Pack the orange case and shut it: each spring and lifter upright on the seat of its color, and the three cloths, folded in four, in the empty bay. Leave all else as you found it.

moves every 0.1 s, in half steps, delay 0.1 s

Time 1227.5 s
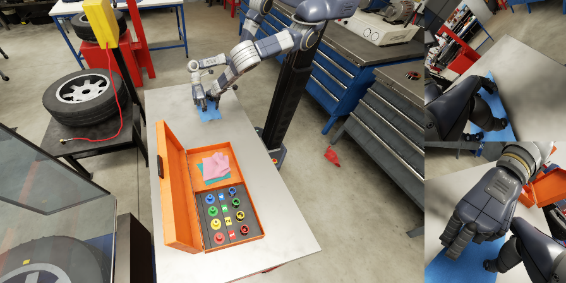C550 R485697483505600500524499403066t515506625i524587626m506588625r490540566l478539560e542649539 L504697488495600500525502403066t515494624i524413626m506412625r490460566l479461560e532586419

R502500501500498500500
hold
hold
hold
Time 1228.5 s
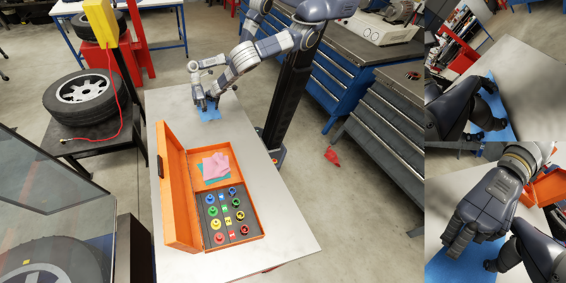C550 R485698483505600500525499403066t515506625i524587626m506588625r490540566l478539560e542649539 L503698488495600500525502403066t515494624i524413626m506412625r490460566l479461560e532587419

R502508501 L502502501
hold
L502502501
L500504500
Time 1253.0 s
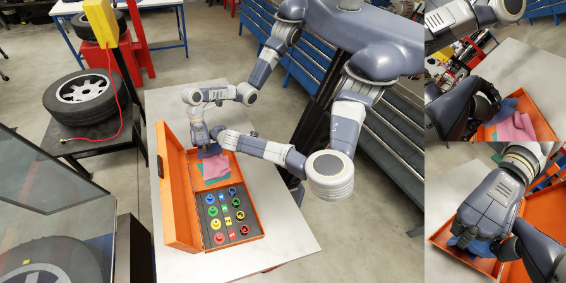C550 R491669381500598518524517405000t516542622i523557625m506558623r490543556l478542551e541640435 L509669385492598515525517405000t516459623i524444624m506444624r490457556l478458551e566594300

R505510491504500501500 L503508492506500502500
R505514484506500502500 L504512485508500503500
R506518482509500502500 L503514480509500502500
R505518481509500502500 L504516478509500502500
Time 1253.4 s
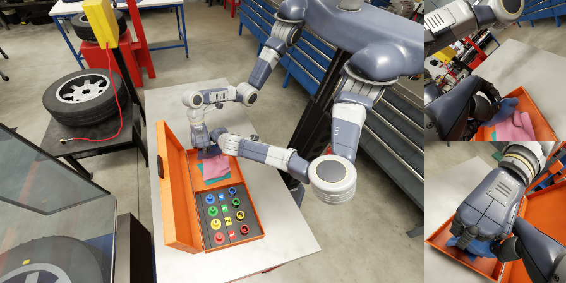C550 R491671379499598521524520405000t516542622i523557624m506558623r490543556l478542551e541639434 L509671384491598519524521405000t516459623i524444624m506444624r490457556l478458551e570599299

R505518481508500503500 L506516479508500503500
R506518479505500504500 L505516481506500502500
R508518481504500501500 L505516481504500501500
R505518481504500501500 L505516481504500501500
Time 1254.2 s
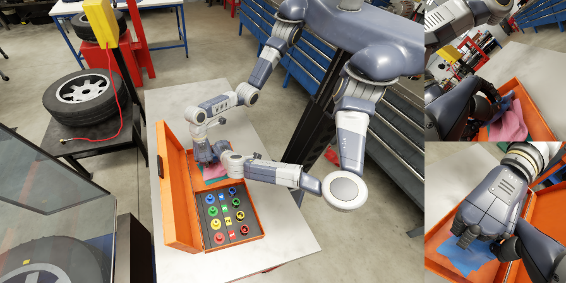C550 R493680369497595530524530408000t516542622i523557624m506558623r490543556l478542551e541635428 L511679374489595528524530408000t516459623i524444624m506444624r490457556l478458551e582612298

R506516479504500501500 L505516481504500501500
R506518479502500501500 L505516481
R505516481502500501500 L506516482502500501500
R505514484 L505514484
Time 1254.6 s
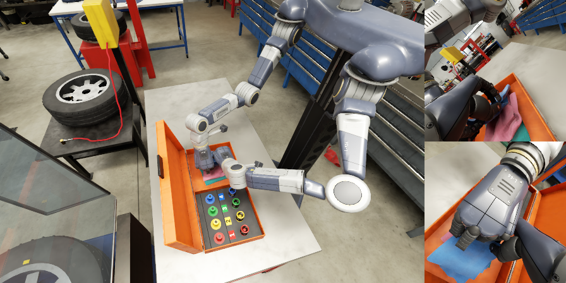C550 R494684364496594534524534409000t516542622i523557624m506558623r490543556l478542551e540632425 L511682369488594532523534409000t516459623i524444624m506444624r490457556l478458551e586616298

R505512487 L505510487
R503510492 L505508491
R504504495 L504506495
L501502498
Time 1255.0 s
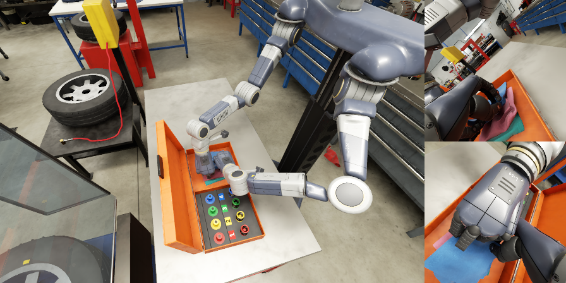C550 R494687361496594534523534409000t516542622i523557624m506558623r490543556l478542551e539629422 L512685366487594533523535409000t516459623i524444624m506444624r490457556l478458551e588618299

R502500501
hold
hold
hold
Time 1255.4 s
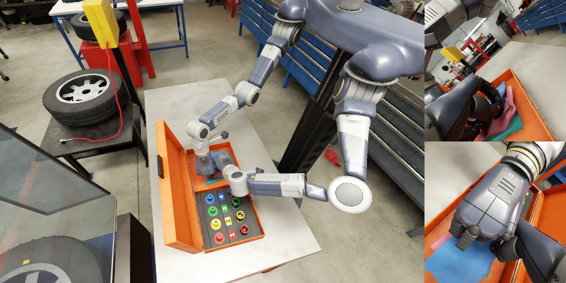C550 R494688360496594534523534409000t516542622i523557624m506558623r490543556l478542551e539629422 L512685365487594532523535409000t516459623i524444624m506444624r490457556l478458551e588618299

Lt502480492i498510497
R502500501t502519492 L503500500t502482492i498509497m499509496
R503500500t501513495i499492498m500494498r500499502l500499501 L504500498t501487495i498507498m499506497r500501502l500501501
R504500498t499500500i500499500m500500501r500499503l501499503 L504500498t500499499i499500500m500499500r500501504l501501502
R504502498t499491502i501503501m500503502r500498508l501498507 L504500498t499508501i500496501m500495501r500504507l501502507
R504500498t499489501i501505500m500504501r500499505l501498506 L502500497t499509501i501495500m501494501r500502508
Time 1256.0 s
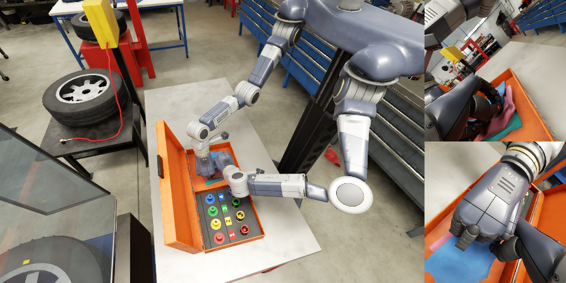C550 R495688360496594534523534409001t516542623i523557625m506558624r490541558l478541553e539629422 L512686365487594532523535409001t515460623i523443625m506443624r490458558l478459553e588618299

R504498498t499486502i501508501m500507501 L502500497t499512502i501492501m500493501l500501505
R502498497t500493501i500504500m500503500r500500502l500499502 L502498497498500499500t500506501i500496500m500496500
R504498495497500500500t500495500i500505500m500505500l500500502 L504498495496500499500t500505500i500495500m500495500l500500501
R504494495496500499500r500500502 L504496495m500497500r500500501
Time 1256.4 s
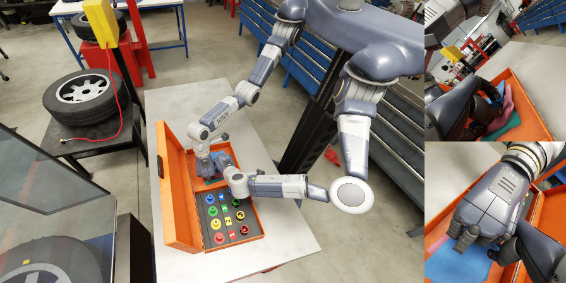C550 R495688359496594534523534409020t515529625i524564626m506564625r490540564l478539558e539628421 L513686363488594532523534409019t515470625i524437625m506436625r490460565l478461559e589618298

R504490495493500499500t500496500i500505500m500505500r500500502 L503492492494500498500t500505500i500495500m500495500l501500501
R505486494491500498500 L503488492491500498500m500497500
R505480494490500497500t500495500i500504500m500504500 L504480495488500499500t500505500i500495500m500496500
R504472495487500497500i500503500 L504474495487500497500m500497500e489468489
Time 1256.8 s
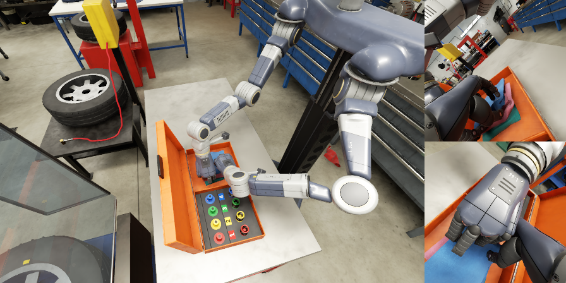C550 R496686356497596529524529407028t515525625i524569625m506569625r490540566l478539560e540629421 L513684361489596527524529407028t515475625i524432625m506431625r490460566l479461560e588614297

R502470497487500497500t500496500i500503500m500504500 L504472495487500497500t500504500i500496500m500496500
R503474500488500496500t500497500i500503500 L504474498488500496500i500497500m500497500
R503480500490500497500 L503480500490500497500
R503486500 L501486498
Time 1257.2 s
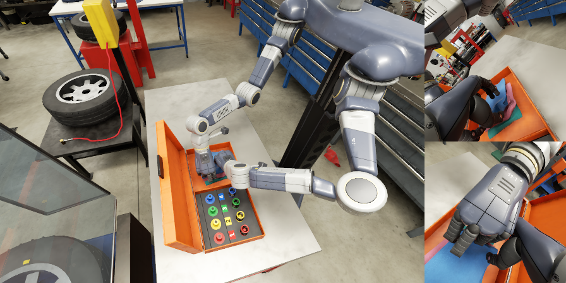C550 R496681355499598520524519405036t515521624i524572625m506573625r490540566l478539560e540631423 L514679360491598518524519405036t514479624i524427625m506427625r490460566l479461560e586606294

R502492501498500499500 L502492501497502500500
L502496501
R503498502
hold
R502496504497502500500 L503496502498498499500
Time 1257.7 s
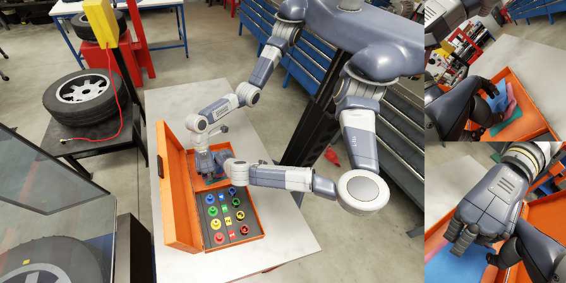C550 R496679354500598518525518405038t515521624i524573625m506573625r490540566l478539560e540631423 L514678359491598516524517404037t514479624i524427625m506427625r490460566l479461560e585603293

R500484510494506501500 L508486496497496498500
R498470522489510501500 L515472491497494498500
R497454530482514501500 L521458486495490496500
R494444536477516500500t500501500i500499500m500499500 L526448483493488492500
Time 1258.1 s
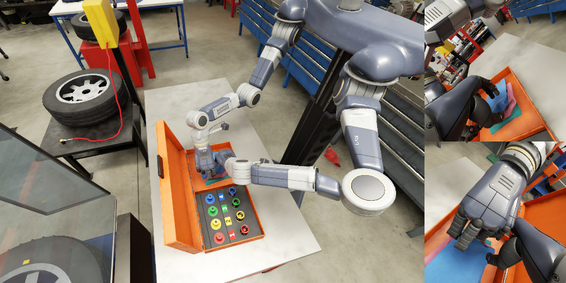C550 R496676356500599514521513403038t515521624i524573625m506573625r490540566l478539560e542634425 L515675358492599514527516405037t514479624i524427625m506427625r490460566l479461560e586600292

R495438539476518502500 L529444479492488491500
R494442536477518500500 L528448481492488494500
R496456528483514499500 L521460486494492495500
R498472519490508500500 L513474493497494498500
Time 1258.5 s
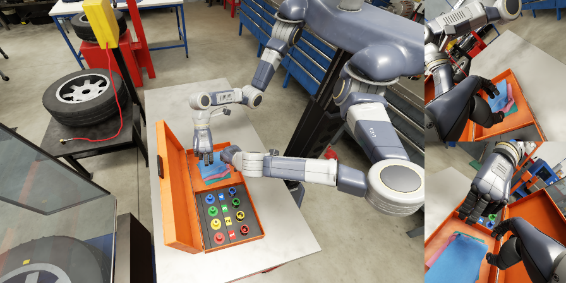C550 R494664363500600496507496400036t515521624i524572625m506572625r490540566l478539560e547641432 L521664353496600508536509407037t514479624i524427625m506427625r490460566l479461560e592586289

R500488510 L507488498
L503496500
R502498501500500500500
hold
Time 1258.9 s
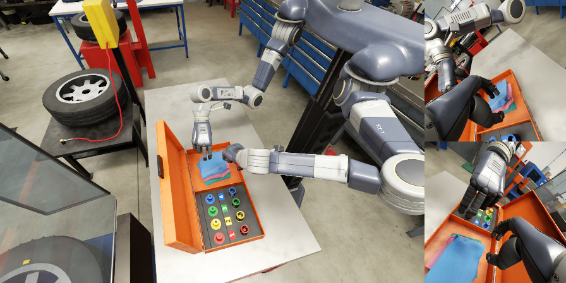C550 R494660365500600491504491400036t515521624i524572625m506572625r490540566l478539560e548643433 L523660351497600506538507408037t514479624i524427625m506427625r490460566l479461560e594582288

hold
L502500504498500499500
R500490500497504500500 L503498500t501501500
R494474495497512500500 L509496492
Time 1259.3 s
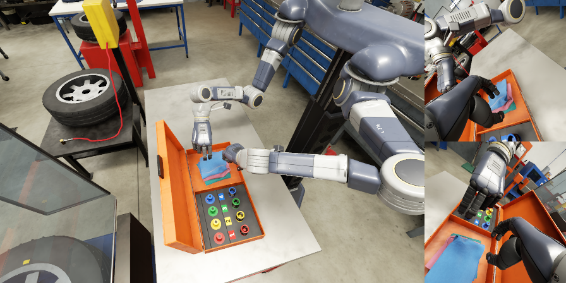C550 R494660365500600491503491400036t515521624i524572625m506572625r490540566l478539560e548643433 L523660351498600506538506408037t514479624i524427625m506427625r490460566l479461560e594582288

R487454490497520500500 L515494484500498500500t500502500i500499500m500499500
R485434486494528501500e494482475 L520492478t500501500
R482426484494532501500 L524490473500498500500t500501500i500499500m500499500e539506495
R479424481494534501500 L525490474500498500500t500501500m500499500e538506497
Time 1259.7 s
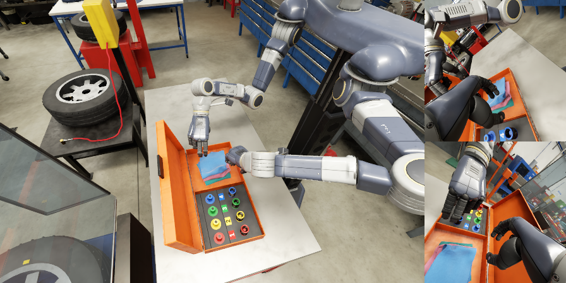C550 R491649362498599488486488402036t515521624i524572625m506572625r490540566l478539560e547641431 L526659347498600506539506408039t515480624i524426625m506426625r490460566l479461560e598582288

R477426477497534500500 L523492474500498500500i500499500m500499500e535500497
R475428470497534500500 L523492474500496500500t500501500
R473432463499534502500 L523492474t500501500i500499500m500499500
R472434458500534500500 L524492473500498500500t500501500
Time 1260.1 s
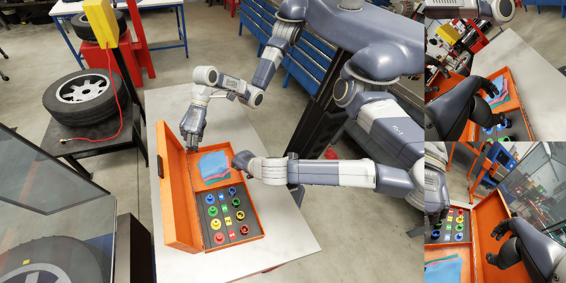C550 R485633355495599487462486409036t515521624i524572625m506572625r490540566l478539560e545634424 L531657341497600506542507409041t515481624i524425625m506425625r490460566l479461560e607582287

R472436455500534500500t500501500i500499500m500499500 L524492473500498500500t500502500i500499500m500499500
R468440457499534502500 L525492474498498499500t500501500m500499500
R467452464496532499500 L525492474498498499500t500501500i500499500m500499500
R470470477492530494500 L524492476500496500500t500501500m500499500
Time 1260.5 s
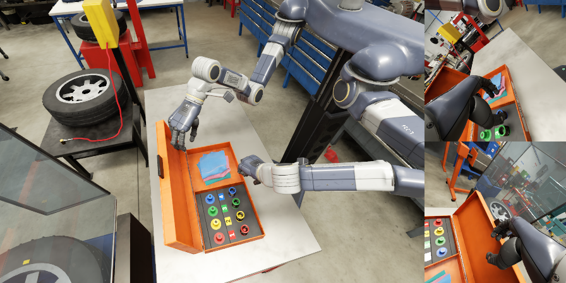C550 R478620345492599488440486421034t515522624i524571625m506571625r490540566l478539560e541622415 L536656334498600506543506410043t515482624i524424625m506424625r490460566l479461560e614581288

R474484487487530490500 L524494476t500502500i500498500m500498500
R476492492484528488500 L526494477500498500500m500499500
R476494492484528488500 L527496475m500499500
R473496492484528488500 L527496475500498500500m500499500
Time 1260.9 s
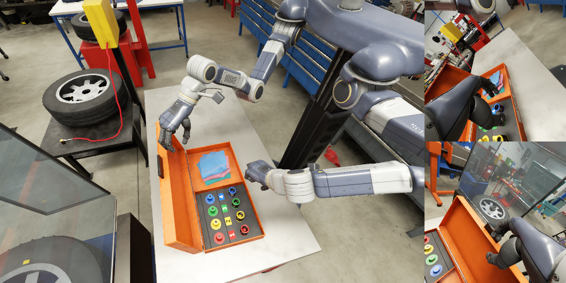C550 R471617341497598480423485438034t515522624i524571625m506571625r490540566l478539560e539616412 L541655328497600506545507411046t515484624i524422625m507422625r490460566l479461560e622580289

R473496492486528489500 L527496475t500501500i500499500
R472498493486528489500 L528496477498498499500m500499500
R472498493484528488500 L528498477498498499500t500502500i500498500m500499500
R472498493484528488500 L527498478500498500500m500499500
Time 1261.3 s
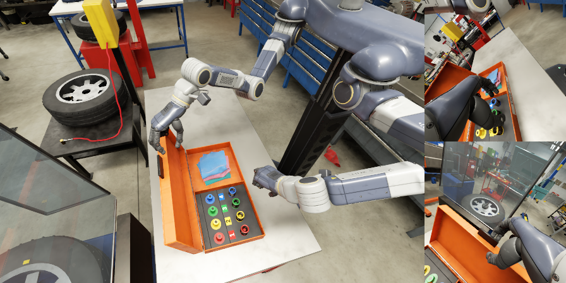C550 R465617339501595470410488457034t515522624i524571625m506571625r490540566l478539560e538613410 L547654322497600506546506411048t515485624i524422625m507421625r490460566l479461560e628579291

R474498495484528488500 L527498478500498500500m500498500
R475498493484528488500 L528496477500498500500
R478502496486528489500 L528496477t500502500i500499500m500498500
R482504496485528490500 L527496475500498500500
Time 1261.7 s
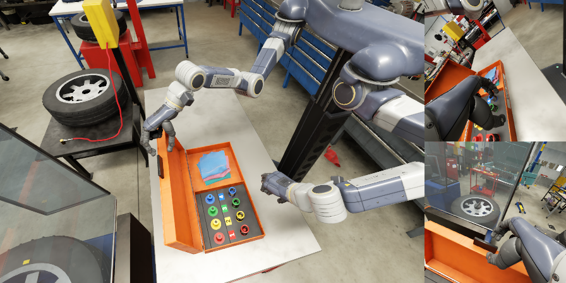C550 R459616336503591459403493479034t515522624i524571625m506571625r490540566l478539560e537609409 L553654317497600506547507412051t515486624i524420625m507420625r490460566l479461560e635579293

R485512496487522490500 L524498478i500498500
R487526495492514494500 L524498483498498499500
R490534497 L520498488
R498536499 L513498490
